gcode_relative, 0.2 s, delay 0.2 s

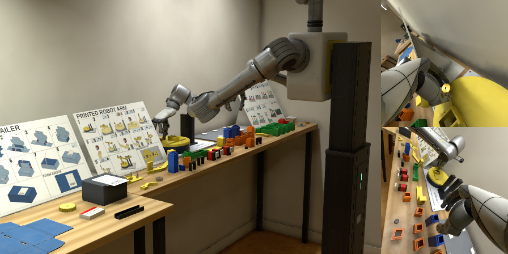R 527 -158 191, 0 0 -100, 67 75 0, 43, tips 14 21 134, 26 80 135, 7 80 135, -11 43 71. L 703 241 88, 0 0 -100, -25 -97 0, 22, tips 15 -31 134, 26 -70 135, 7 -70 135, -12 -47 60. Base. Camera -758 2058 604, 57 -80 -20, -82 -58 0

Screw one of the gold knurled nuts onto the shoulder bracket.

T1 G91 G1 X-0.3 Y0.6 Z0.3 A0.0 B0.0 C0.0 S43.0
T2 G91 G1 X-0.5 Y0.7 Z-0.8 A-0.4 B0.0 C-24.8 S22.1
